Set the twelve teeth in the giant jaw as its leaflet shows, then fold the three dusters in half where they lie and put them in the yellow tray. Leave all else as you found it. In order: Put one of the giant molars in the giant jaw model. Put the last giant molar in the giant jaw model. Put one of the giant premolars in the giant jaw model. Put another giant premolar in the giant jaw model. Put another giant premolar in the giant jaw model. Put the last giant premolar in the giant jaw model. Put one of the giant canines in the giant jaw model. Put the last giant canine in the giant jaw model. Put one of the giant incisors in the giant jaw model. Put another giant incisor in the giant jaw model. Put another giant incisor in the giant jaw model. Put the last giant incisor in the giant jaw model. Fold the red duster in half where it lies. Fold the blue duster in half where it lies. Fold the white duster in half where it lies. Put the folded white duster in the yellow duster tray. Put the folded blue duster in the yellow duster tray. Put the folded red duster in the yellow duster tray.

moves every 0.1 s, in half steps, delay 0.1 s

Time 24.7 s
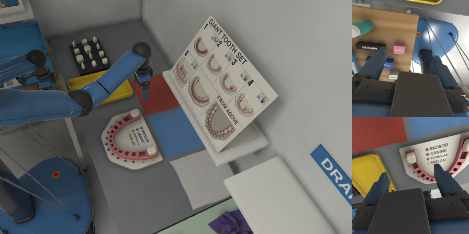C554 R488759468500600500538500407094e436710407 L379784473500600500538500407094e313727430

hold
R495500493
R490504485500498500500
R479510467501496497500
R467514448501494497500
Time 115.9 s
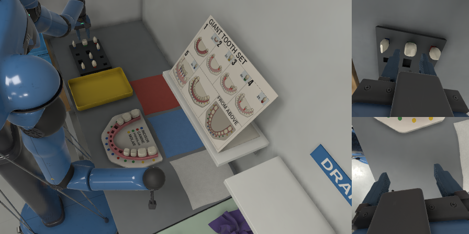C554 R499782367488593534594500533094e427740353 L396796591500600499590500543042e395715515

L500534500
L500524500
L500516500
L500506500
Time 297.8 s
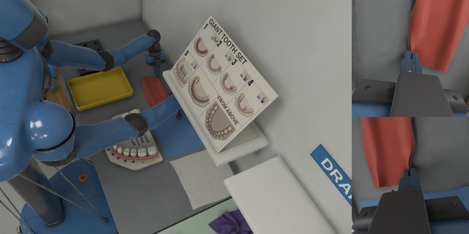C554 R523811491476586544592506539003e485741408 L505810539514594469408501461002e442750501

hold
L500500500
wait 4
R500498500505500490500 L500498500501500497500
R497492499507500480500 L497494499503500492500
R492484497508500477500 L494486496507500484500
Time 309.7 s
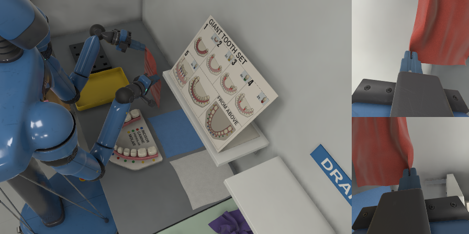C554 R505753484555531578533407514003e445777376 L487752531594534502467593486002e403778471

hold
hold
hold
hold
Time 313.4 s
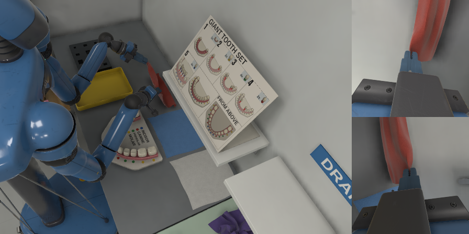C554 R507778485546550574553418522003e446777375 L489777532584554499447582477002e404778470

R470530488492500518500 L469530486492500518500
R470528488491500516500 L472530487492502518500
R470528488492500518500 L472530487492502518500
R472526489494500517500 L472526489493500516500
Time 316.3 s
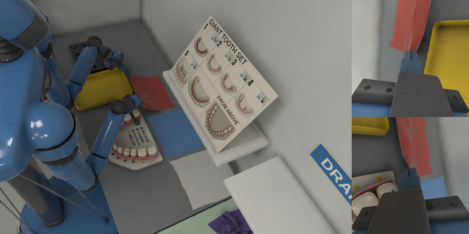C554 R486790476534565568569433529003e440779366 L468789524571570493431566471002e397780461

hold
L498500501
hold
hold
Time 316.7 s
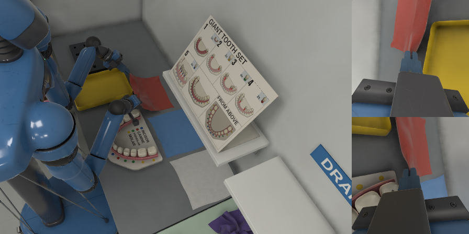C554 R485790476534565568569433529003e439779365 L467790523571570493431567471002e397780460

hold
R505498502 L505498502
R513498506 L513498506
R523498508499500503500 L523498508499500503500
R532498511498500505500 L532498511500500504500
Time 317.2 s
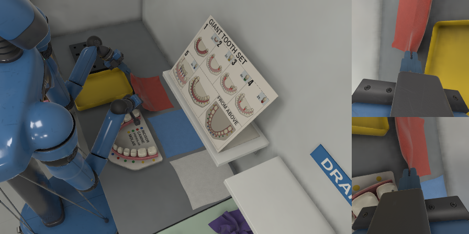C554 R487790477534565568569434529003e440779366 L469789524571570493431566471002e397780461

R536498514498500505500 L537498513498500505500
R538498515498500505500 L538500515496500506500
R538500515497500508500 L536500516497500508500
R538502515495500510500 L536500516497500510500
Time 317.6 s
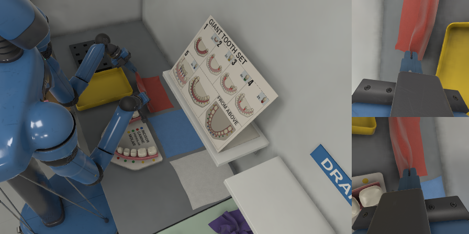C554 R495790480531567567572437530003e444778372 L477789527567573491428562469002e402779467

R537504513495500510500 L538502515496500512500
R537506513496500512500 L537506513496500512500
R536510514494500513500 L536510514496500512500
R536514514494500513500 L534514515494500513500
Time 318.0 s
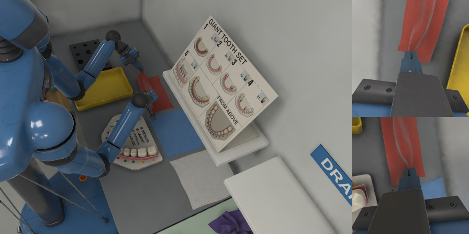C554 R504791483524572565577445532003e450775379 L486791531561579488423555468002e409776475

R533518513494500513500 L533518513494500513500
R530522512493500516500 L530522512495500515500
R530524512493500516500 L528524513493498516500
R528526511492500518500 L528526511492500518500
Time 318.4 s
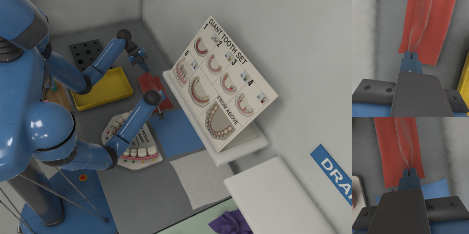C554 R511796486516578561583456535003e457771386 L493795534552584484417544465002e416772482

R525532510491500521500 L525530510491500521500
R523534508490500523500 L523534508490500525500
R520534507489500528500 L519534510491500527500
R518532508489500528500 L518532508491500527500
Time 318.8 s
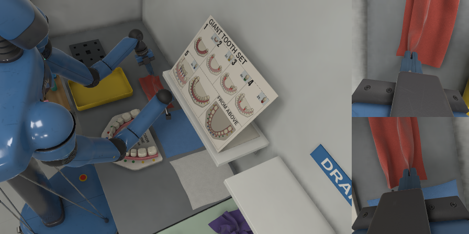C554 R516803489502583555589473537003e465765393 L498803536536591478411526463002e425767489

R517528506489500526500 L515530505489500526500
R512524504490500523500 L512524504490500525500
R507516502492500518500 L506516504495500519500
R504508500494500513500 L503508501496498512500
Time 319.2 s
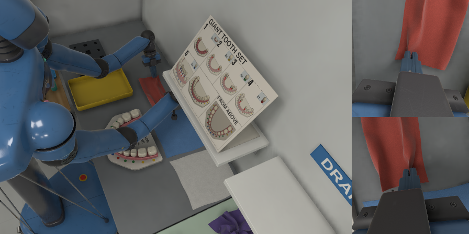C554 R520810490485586548592494539003e475755400 L502809537518594470408506462002e435757496

R500502500
hold
hold
hold
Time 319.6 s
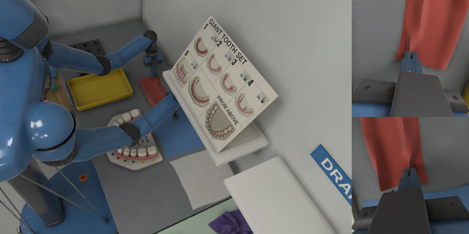C554 R520810490482587547592498539003e479751403 L502810537515594469408502461002e438755498

R500500500500500500531 L500500500500502500532
hold
L500500500500500500500
hold
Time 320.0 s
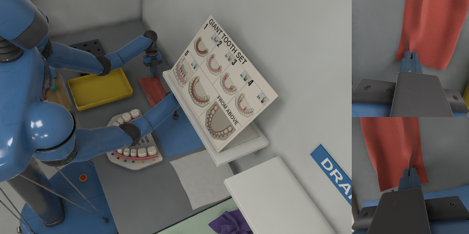C554 R520810490482587547592498539003e478751403 L502810537515594469408502462007e438754498

hold
hold
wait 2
L500498500
R502498499 L501496502
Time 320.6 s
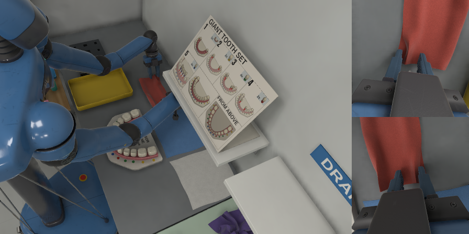C554 R520810490482587547592498539034e478751403 L502810537515594469408502461034e438754498

R504496500 L503496501
R507494502501500497500 L507494502501500497500
R508490503502500495500 L510490503502500495500
R508486503503500492500 L510486505503500492500
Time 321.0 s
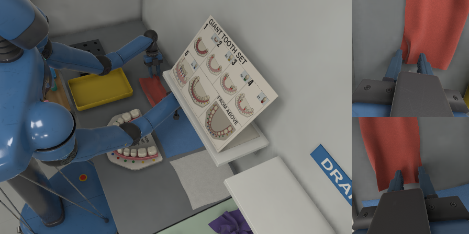C554 R521809491483587547592497539034e479751403 L503809538516594470408503461034e438754498

R508484503505500490500 L508484503505500490500
R505482502504500488500 L505480502504500488500
R503480501505500490500 L503480501504500488500
R500488500503500492500 L500488500
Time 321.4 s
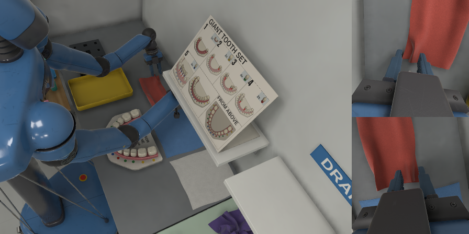C554 R523806491490586550591488539034e477753402 L505805539523593473408512462034e436756497

R500496500 L499496498501500497500
hold
hold
R501498497500500504473 L499504498497500503473
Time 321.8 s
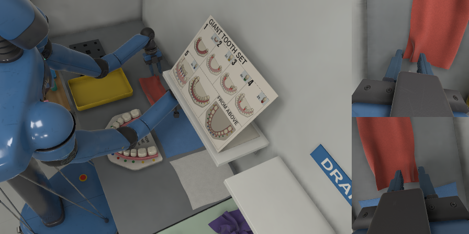C554 R523805491492586551591486539034e476755401 L505804539526593474409514462034e435757496

R500496496497500508500 L496506495497500508500
R499498496495500510500 L495506493497500510500
R495502498496500512500 L496504495496500512500
R495506498497500510500 L495504498495500510500
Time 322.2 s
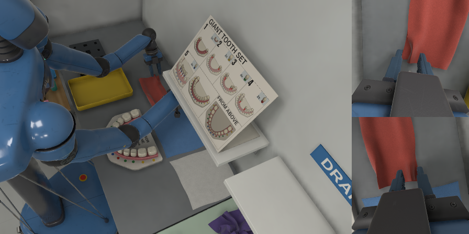C554 R523805491486586549592493539021e478753402 L504805538520594471408508461028e436756497

R497506499498500505500 L497506499498500505500
R500510500497500503500 L500510500500500504500
R503512501499500503500 L500512500500500504500
R504516500499500503500 L503514501
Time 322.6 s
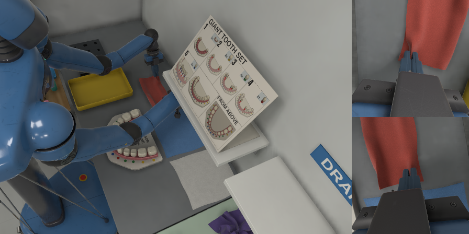C554 R522807491483587547592497539003e479750403 L504807537515594470408502461004e439754498

R504518500 L505516502
R505514502 L506516504
R505512502 L505512502
R505508502 L503512501500500500497
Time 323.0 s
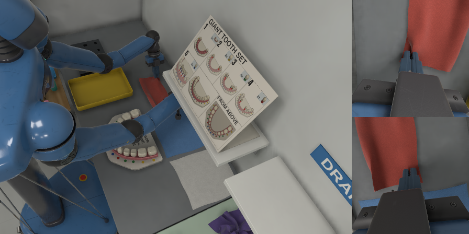C554 R523810491482587547592498539003e481748405 L505810538515594470408502461005e440752499

R504506500 L502512499
hold
R500500500501500497500 L500500500499500498509
R497490499505500490500 L497490499503500490500
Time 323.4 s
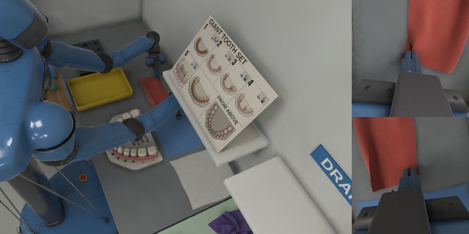C554 R524811491482587547592498539003e482746405 L505811538515594469408502461000e441751499

R493478498506500483500 L495478498508500482500
R480466493508500477500 L482464492510500477500
R464460486511500474500 L466458485511500474500
R450466481512500476500 L451466478510500475500
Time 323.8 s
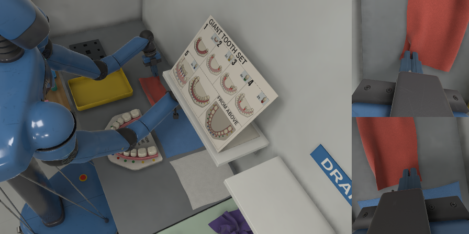C554 R521806490494586551591483538003e475756400 L503806537528593475409517462004e434759495

R442478478509500479500 L441478476507500480500
R442494478502500493500 L444492477502500493500
R450506481497500510500 L452506480495500508500
R468516489494500517500 L470518488493500516500
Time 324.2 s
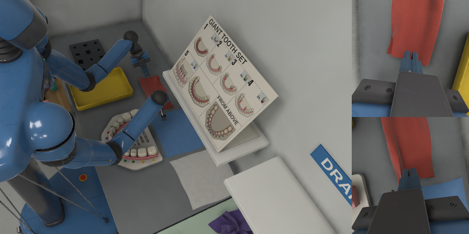C554 R509802485503583555589472537003e462768390 L490802532537590479412528463004e421770485

R483522494492500518500 L483522494492500518500
R490524495493498516500 L490522495493500516500
R492522497494498513500 L492522495494500513500
R492520497495500510500 L492520497495502510500
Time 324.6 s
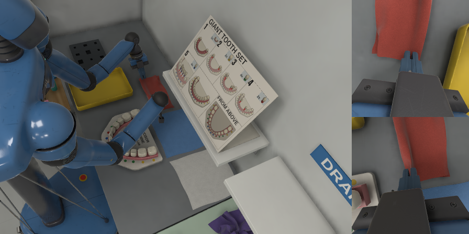C554 R505807484492586551591486539003e462768390 L487807530526593474409515461004e421770485

R492518497497500510500 L493518498497502510500
R495514498498500507500 L495514498497500508500
R497510499498500505500 L497512497
R497506499 L497508499499500503500
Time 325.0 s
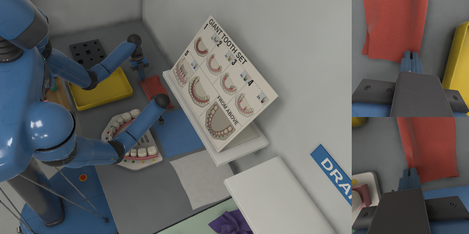C554 R504810483487586549592492539003e464767391 L485811530520594471408508461004e423769486

hold
R500496500502500495500 L497494499502500495500
R500486500505500490500 L497484499505500490500
R500472500508500482500 L500472500508500482500
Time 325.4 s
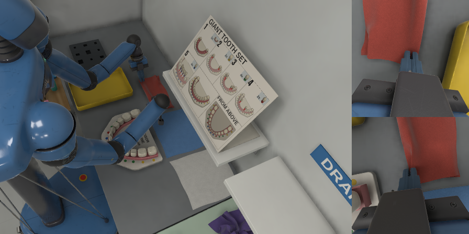C554 R504810483488586549592490539003e463767390 L485811530522593472408510462004e422769486

R500462500510500475500 L503460501511500474500
R503458501511500472500 L503458501511500472500
R504460500511500474500 L505462502510500475500
R503476501507500484500 L505476502507500484500
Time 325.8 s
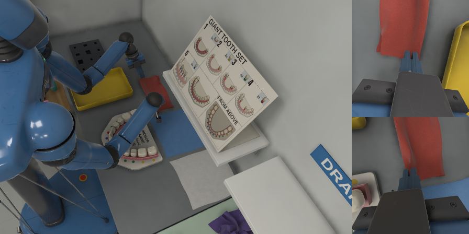C554 R504802483504583556588471537003e458770387 L485802530539590479412530463004e417772482

hold
hold
hold
R509500490500500500540 L509500490498500501539
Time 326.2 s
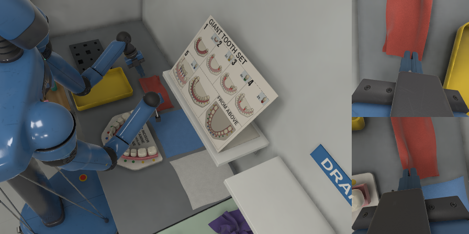C554 R504800483508581557587466537003e457771385 L486801530543588481413534464004e415773480

R520502475501500497500 L520500475497500499500
R534504455500500496500 L535502458497500499500
R547504439499500496500 L548504443497500499500
R557506431 L555504431496500500500
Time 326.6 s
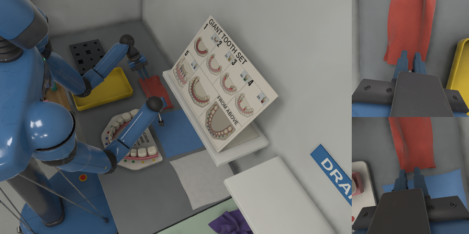C554 R510801476509581557586464537024e457773382 L492801524543588480413534463022e416773479

R557508426496500501500 L555506427493500503500
R555506425494500507500 L553506428493500505500
R555506425493500509500 L551504427494500507500
R555504425493500509500 L550504425492500507500
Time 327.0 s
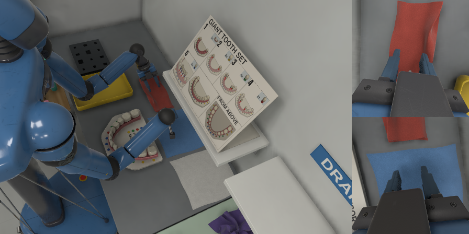C554 R523802460507583555587468538043e460773376 L504802507541588476413530462043e420774474

R555504425493500509500 L550504425491500505500
R553506428493500509500 L550504425493500505500
R553508428493500509500 L549506427494500507500
R550510435490500513500 L544508436492500512500
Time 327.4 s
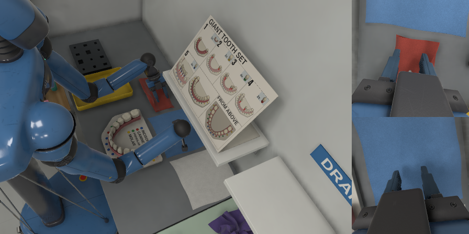C554 R535804443501586551589476539043e467772373 L516804491536589471411523460043e426772471

R543514445489500517500 L539512446491500516500
R539516452488500518500 L535516452490500519500
R536516456486500518500 L533514457490500519500
R526510468489500515500 L524510469492500514500
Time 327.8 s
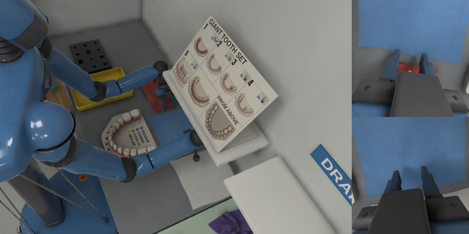C554 R545807431489589543591491541043e478767373 L525807479524590465409508459043e436768470

R516506481493500509500 L514506480497500508500
R507502491 L505502490500500504500
hold
R497500499
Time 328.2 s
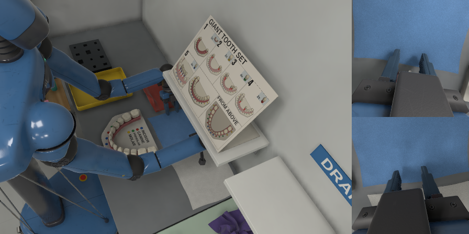C554 R548808427484590539591499541043e485763373 L528808475519591463409502459043e442765470

hold
hold
hold
R503504501498500501500 L500504500498500501500
R504508500499500503500 L498510501497500503500
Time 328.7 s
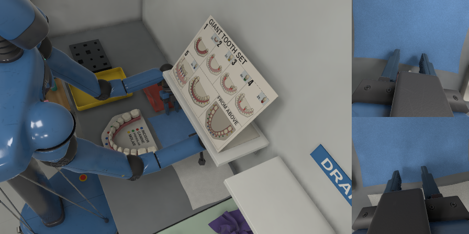C554 R548808427484591539591498541043e484763373 L528808475519591463409502459043e442765470

R504510500 L499512503
R502510499 L500512500
R500510500 L500510500
R500508500 L499506498
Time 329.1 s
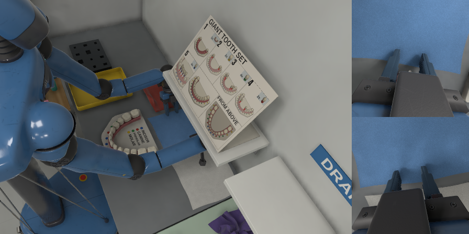C554 R549811427483591539591500541043e485762374 L527811475518591461409500459043e442764470

R500504500 L500504500
R500504500 L500506500
hold
hold
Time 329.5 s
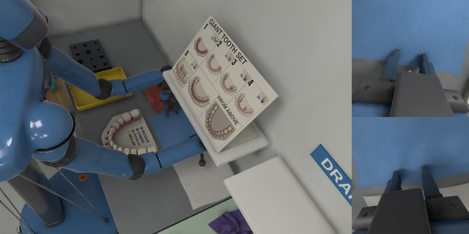C554 R549812427483591539591500541043e486762374 L527812475518591461409500459043e442764470

R500504500498500501497 L500504500500500500497
hold
R500504500500500500500
hold
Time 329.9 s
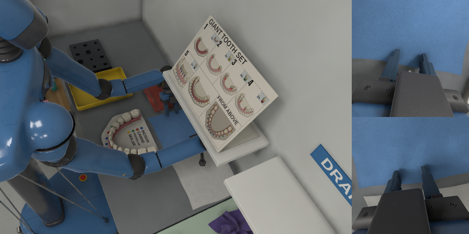C554 R549812427483591538591500541043e486762374 L527812475518591461409500459043e442764470

R500504500500500500497
L500504500500500500497
R500504500500500500497
L500504500500500500497
